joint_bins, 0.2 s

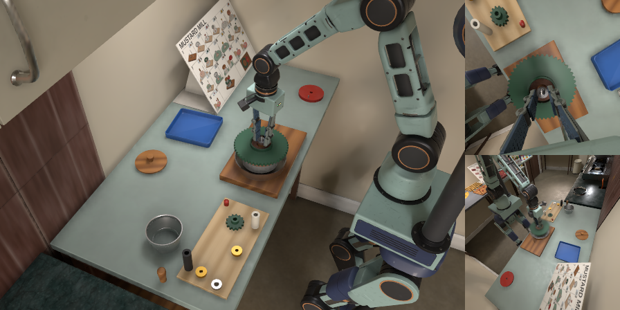R joints -2 21 -2 116 1 43 -86, 457 2 141, 1 0 -100, 100 -9 1, 26. Torso joints 374. Base. Camera 12 888 1070, 37 -59 -72, -85 -53 0

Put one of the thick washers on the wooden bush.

128 128 128 128 128 128 128 77 128 128 128 128
